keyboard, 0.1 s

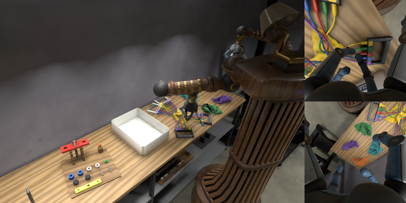R 749 665 1703, 0 100 0, -70 0 72, 163, tips 0 -148 155, 80 0 179, 0 35 132, -80 0 179. L 373 1080 1424, -1 100 0, 70 0 -72, 163, tips 0 149 154, 12 0 179, 0 -34 132, -12 0 179. Base. Camera 1170, 3 54 84, 100 -5 0

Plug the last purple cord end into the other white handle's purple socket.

R> x1 L> d9 w15
